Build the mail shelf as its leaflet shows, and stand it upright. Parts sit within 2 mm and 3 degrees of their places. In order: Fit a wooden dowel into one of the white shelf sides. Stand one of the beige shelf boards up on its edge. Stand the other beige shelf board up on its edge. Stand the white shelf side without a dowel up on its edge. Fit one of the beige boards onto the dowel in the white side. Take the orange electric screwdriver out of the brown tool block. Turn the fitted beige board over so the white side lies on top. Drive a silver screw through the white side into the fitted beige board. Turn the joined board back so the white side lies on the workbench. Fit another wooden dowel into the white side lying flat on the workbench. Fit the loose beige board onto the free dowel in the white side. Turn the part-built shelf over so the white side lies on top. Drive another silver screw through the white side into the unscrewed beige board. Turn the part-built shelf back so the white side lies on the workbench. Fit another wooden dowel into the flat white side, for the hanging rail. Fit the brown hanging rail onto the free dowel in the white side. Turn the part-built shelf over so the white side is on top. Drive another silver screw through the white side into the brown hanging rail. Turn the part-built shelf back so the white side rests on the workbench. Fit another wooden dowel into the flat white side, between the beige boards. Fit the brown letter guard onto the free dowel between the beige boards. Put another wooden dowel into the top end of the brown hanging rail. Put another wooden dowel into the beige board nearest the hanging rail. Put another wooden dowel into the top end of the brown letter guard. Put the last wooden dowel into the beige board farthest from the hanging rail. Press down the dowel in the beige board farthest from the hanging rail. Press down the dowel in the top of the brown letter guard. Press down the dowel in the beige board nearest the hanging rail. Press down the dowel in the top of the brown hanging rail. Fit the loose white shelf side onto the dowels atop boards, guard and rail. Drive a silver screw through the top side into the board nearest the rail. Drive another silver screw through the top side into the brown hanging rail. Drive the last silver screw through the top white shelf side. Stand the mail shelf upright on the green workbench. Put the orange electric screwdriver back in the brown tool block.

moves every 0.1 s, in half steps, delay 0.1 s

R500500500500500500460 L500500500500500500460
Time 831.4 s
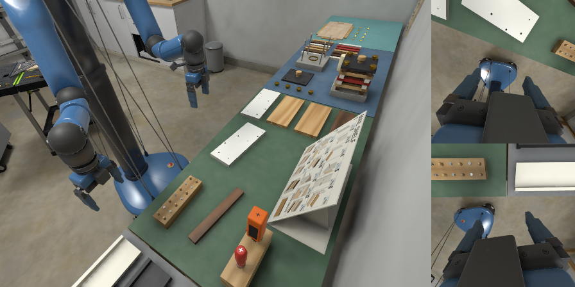C545 R410645345500600500458500409094e373603414 L477632447500600500458500409094e430597506

R516514500499492490460 L515492506494496499460
R541538501498480476460 L539478513484490495460
R562560501497468466460 L564466521477486491500
R580572503496460456460 L582458530471482490460
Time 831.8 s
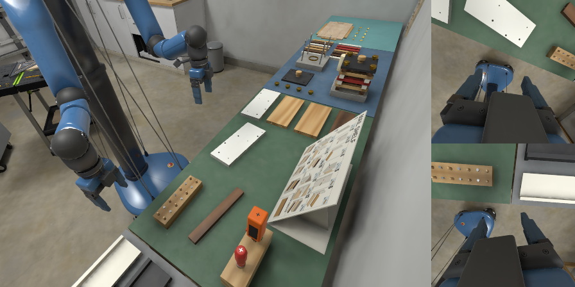C545 R416651345512599500469504405068e372603415 L483629449503600492463494407080e431598508

R588576505493460449460 L589454534468478488460
R590576509491460448473 L592450533466478487460
R577566508490466454500 L590448532466480487460
R557548506491478464500 L586450532469480486471
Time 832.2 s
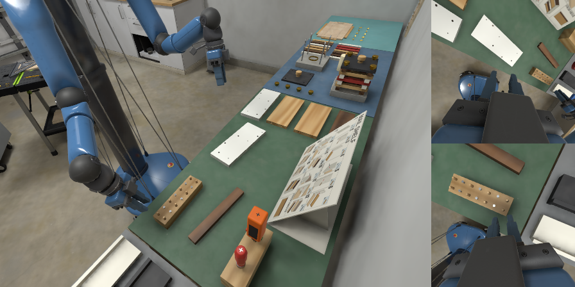C545 R435668346546589504501505400020e372603415 L503618456514594469477473407022e436599515

R535528504493488480500 L572458528474482489500
R513510501496494491500 L554468522480486491500
L531480514488492493500
L510492506
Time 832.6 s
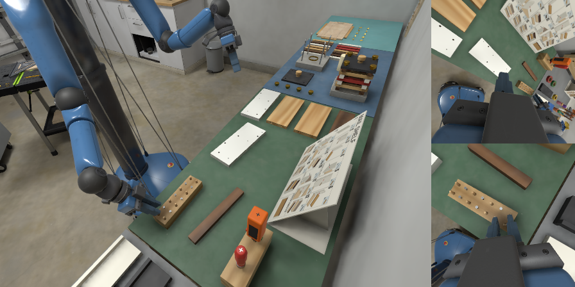C545 R441673347557582505509500400020e373602412 L517611461525586456484458410000e440598521

hold
hold
R500500500
hold
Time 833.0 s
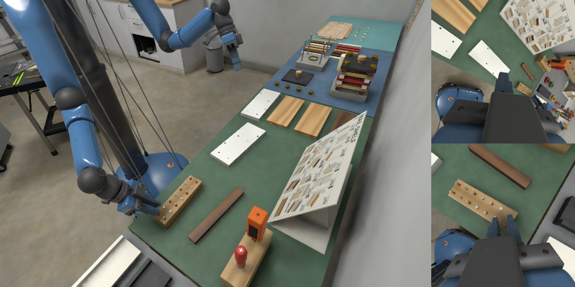C545 R441673347557582505509500400020e373602412 L518610462527585454485457411000e441598521

R502510501
R502526501
R502532501
R499530502
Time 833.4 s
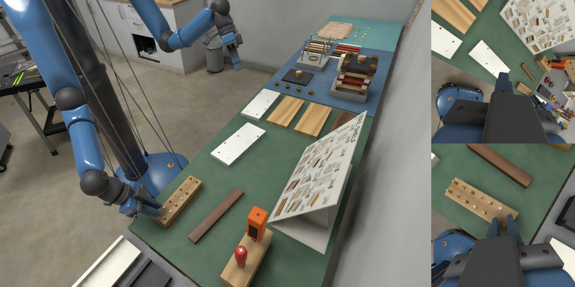C545 R441676347557582505509500400020e373602411 L518610462527585454485457411000e441598521

R499518502
R500506500
hold
R499498502500502500480
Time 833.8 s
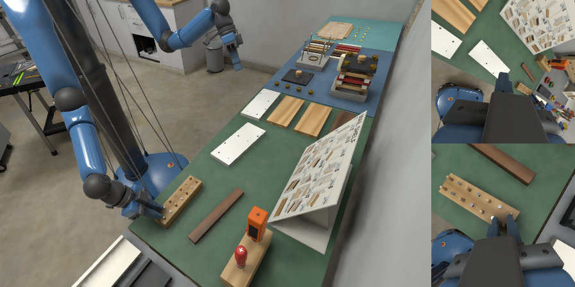C545 R441680347557582505509500400020e374601410 L518610462527585454485457411000e441598521

hold
R500500500
hold
hold
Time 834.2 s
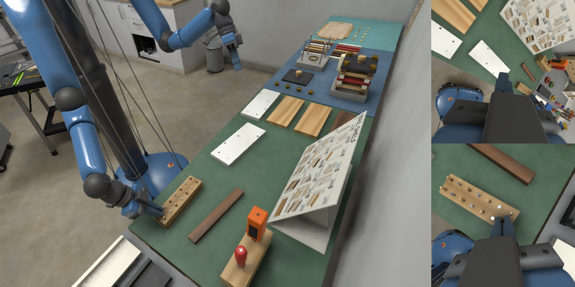C545 R441680347557582505508500400006e374601410 L518610462527585454485457411000e441598521

hold
hold
hold
hold
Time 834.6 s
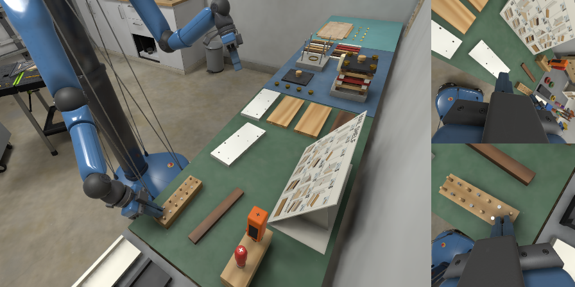C545 R441680347557582505508500400006e374601410 L518610462527585454485457411000e441598521

hold
R500478500
R502456504
R518454520502498501500
